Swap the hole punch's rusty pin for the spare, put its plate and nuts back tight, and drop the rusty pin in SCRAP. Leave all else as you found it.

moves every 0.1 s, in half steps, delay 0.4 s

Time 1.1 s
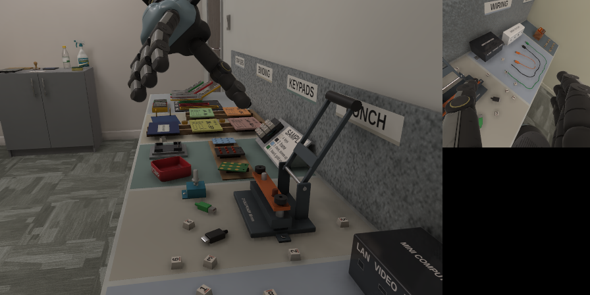C519 R490518382532564431427470438152t500408676i530590678m500590678r470590678e398387399

hold
Ri500503499r500503499
Ri500513494r500513494
Ri500520490r500520490
Ri500528483r500528483
Ri500522485r500522485
Ri500512491r500512491
Ri500506495r500506495
Ri500503497r500503497
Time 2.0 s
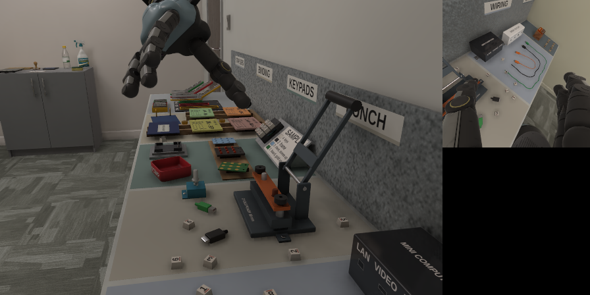C519 R490518382532564431427470438152t500408676i530606671m500590678r470606671e398387399

hold
R499502504508496498500t500504500m500497500
R498506511519490494500t500507500m500493500
R495506513527486490500t500510500m500490500
R495506515531486490500t500510499m500490499
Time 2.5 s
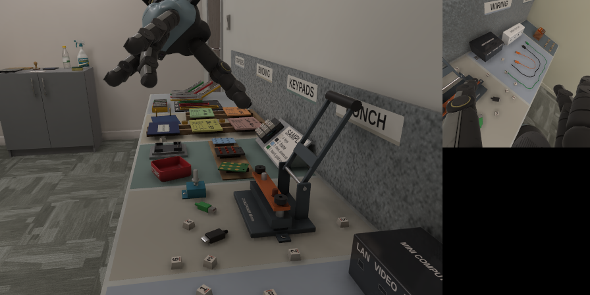C519 R490518382532564431427470438152t500407676i530623658m500590678r470623658e398387399

R497506515531486492500t500510499m500490499
R498506513531488492500t500508500m500490500
R496508511533488491500t500507500m500490500
R497510513533490491500t500506500m500489500
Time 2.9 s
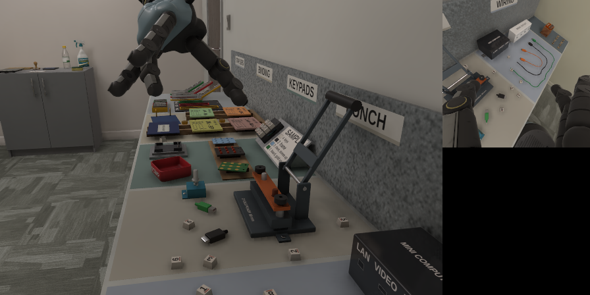C519 R490519383538570440430480432145t500414676i530621660m500583679r470621660e392384397

R497512515533492491500t500507500m500489500
R497512517533492493500t500507500m500489500
R497514517533494493500t500508499m500489500
R497514517536494495500t500508500m500488500
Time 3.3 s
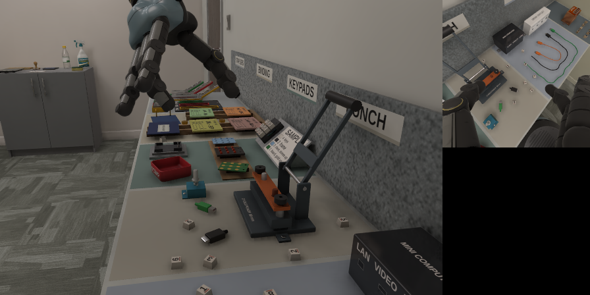C519 R490521387548578460436500423122t500425676i530621660m500570678r470621660e383380395

R497516517536496497500t500509500m500488500
R499516516535496499500t500509500m500488500
R498520519535498501500t500509500m500488500
R500522518535500501500t500509500m500488500
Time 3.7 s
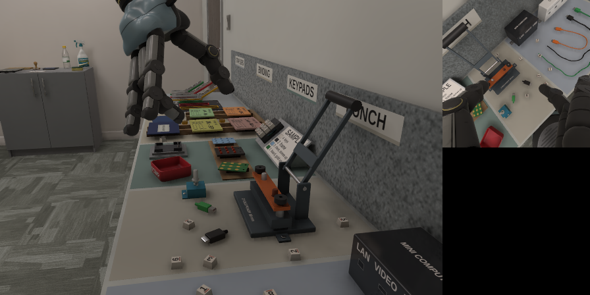C519 R489524392554583484441524423098t500434676i530621660m500555678r470621660e378378391

R498524521534500505500t500509500m500488500
R499526523533500510500t500510500m500488500
R499528525531500514500t500511500m500495500
R499530527530502516500t500511500m500495500
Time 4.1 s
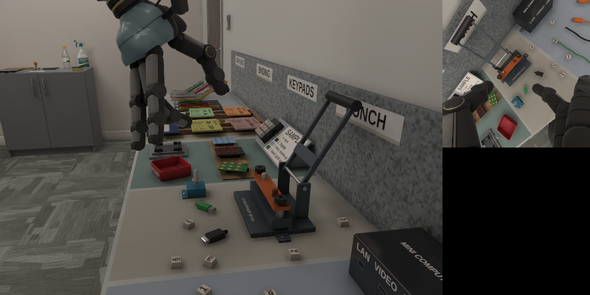C519 R489527396555584504442541429077t500442676i530621660m500542678r470621660e379379388

R500532529527502521500t500512500m500496500
R500534529522502526500t500512500
R500536531514504528500t500512500m500498500
R500534531506504529500t500504499i500503497m500494499r500503497
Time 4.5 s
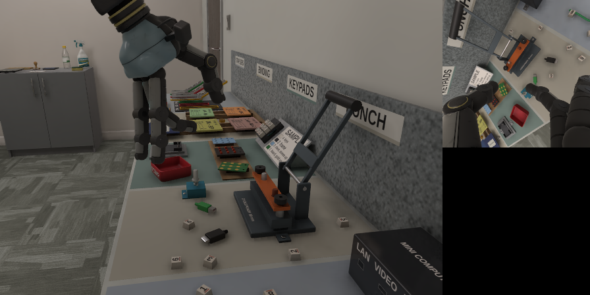C519 R489532401550584523439553441053t500453676i530621660m500529678r470621660e384382384

R500532529500504529500t500501500i500504497m500500501r500504497
R501530524493504528500t500503500m500501500
R501528524489506527500t500504499m500498499
R502524522484506524500t500511497i500498502m500486495r500498502
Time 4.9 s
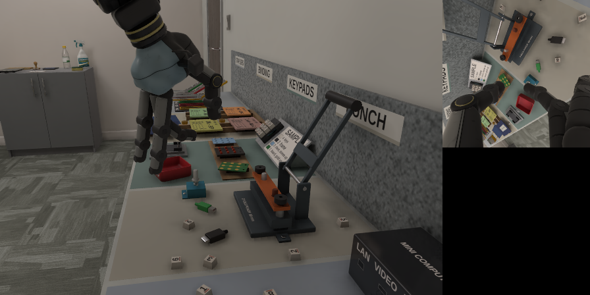C519 R488539407536587535429550450036t500466676i530621660m500526678r470621660e395386386

R502522520482506520500t500502500i500501499m500501500r500501499
R502520518479506519500t500501501
R500520518477506515500
R500522520474504513500i500503497m500504501r500503497
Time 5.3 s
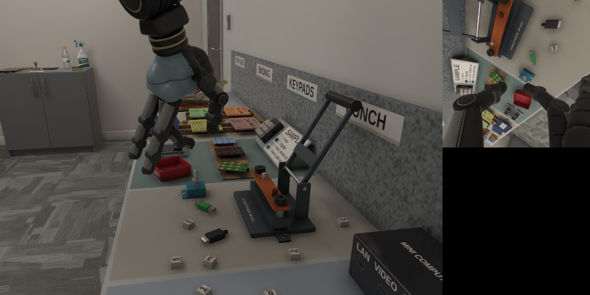C519 R488546412519593531419533452032t500469676i530624658m500524678r470624658e404390397

R501524522472504512500
R500522520474504512500
R501514514483504506500
R499506504492502502500
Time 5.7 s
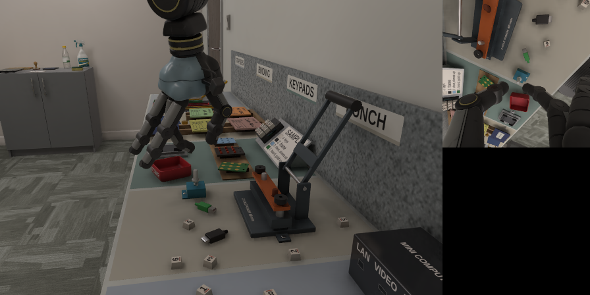C519 R488550416507598517413515452028t500472676i530622659m500524678r470622659e409394412

R500500498
hold
hold
hold
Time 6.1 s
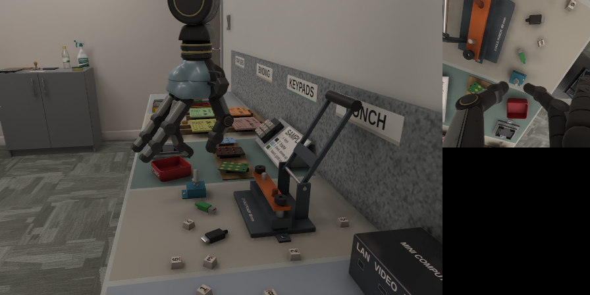C519 R487554419500600501412500453029t500472676i530622659m500525678r470622659e412399428

R520502500
R543506501e525526521
R570508502500498500500e537544543
R582510504500496500500e545558558
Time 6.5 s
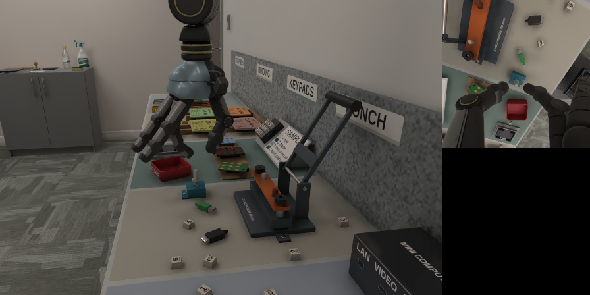C519 R487555419500600500411500454029t500472676i530622659m500525678r470622659e412399429

R589510504e547566560
R586514503e546568554
R574516503500498498500e541564541
R560520504e535552523
